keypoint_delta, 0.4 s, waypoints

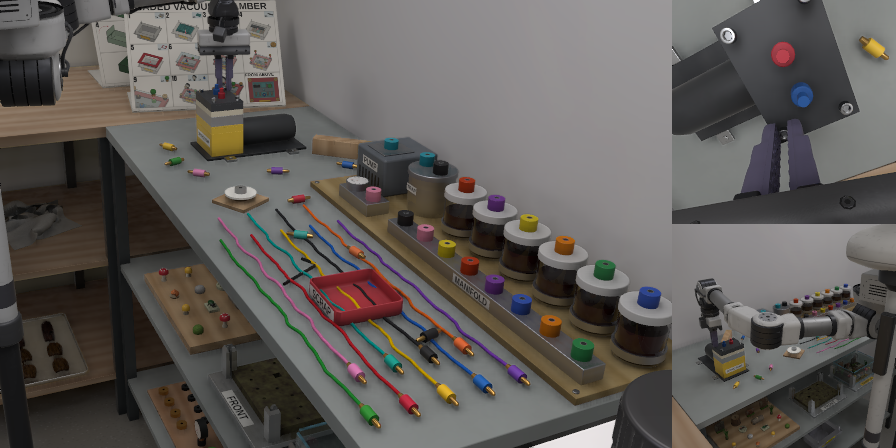R -228 541 1927, 0 100 0, -97 0 -25, 9. Base. Camera 680, 2 41 91, 100 -5 0

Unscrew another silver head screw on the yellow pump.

R499499501480500511519500488 B500500500
